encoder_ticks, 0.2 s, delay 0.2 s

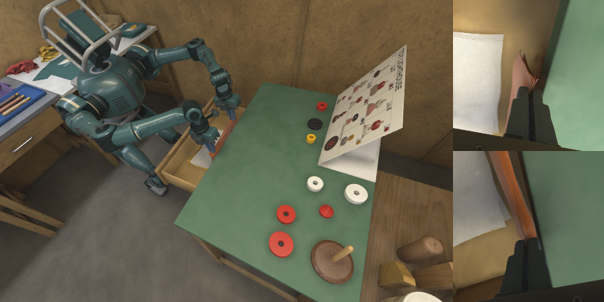R joints 100 13 -95 59 -87 86 -44, 610 -77 822, 17 0 -99, 99 -1 17, 3. L joints 100 20 -95 65 92 -86 -46, 608 124 822, 17 0 -99, 99 -1 17, 3. Torso joints 184. Base. Camera 987 -480 1506, -37 49 -79, 88 46 -13
3185,2193,968,2718,1053,3026,1553,3,3188,2279,965,2784,3099,1074,1521,3,184,0,0,2048

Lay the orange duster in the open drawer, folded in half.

3161,2199,958,2736,1037,3000,1567,3,3161,2286,960,2800,3080,1099,1532,3,184,0,0,2048
